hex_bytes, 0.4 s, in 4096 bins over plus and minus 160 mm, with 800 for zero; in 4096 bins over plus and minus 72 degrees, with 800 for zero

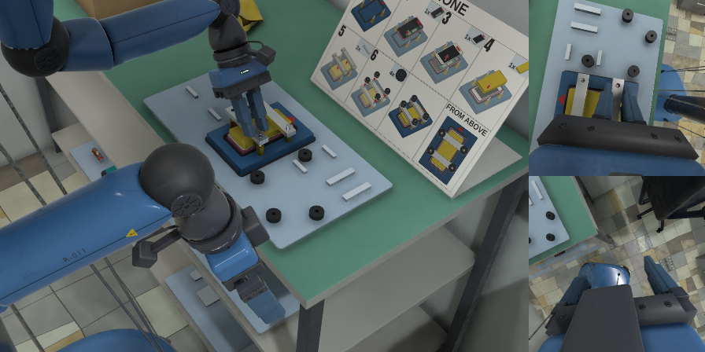R -4 698 499, 35 93 12, 37 -2 -93, 94. L -9 821 925, 29 87 -41, -82 -1 -58, 19. Base. Camera 1723, 1 72 70, 100 -1 0

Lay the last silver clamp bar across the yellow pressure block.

8008008008008008000007BD802860800800800E1E800800800
